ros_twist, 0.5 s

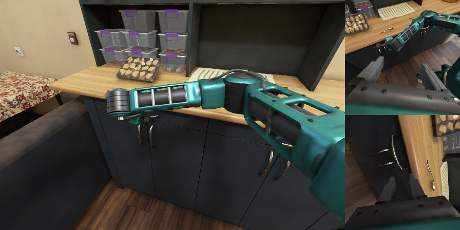R 605 -172 914, 61 -47 -64, 39 -52 76, 36. L 382 95 1194, 22 -75 -63, -97 -17 -14, 94. Camera 119 -40 1242, 74 -37 -57, -45 -89 0

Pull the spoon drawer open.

right_twist: {linear: {x: 0.095, y: 0.066, z: -0.075}, angular: {x: -0.34, y: 0.00, z: -0.02}}
right_gripper: {position: 0.036}
left_twist: {linear: {x: 0.000, y: 0.000, z: 0.000}, angular: {x: 0.00, y: 0.00, z: 0.00}}
left_gripper: {position: 0.094}
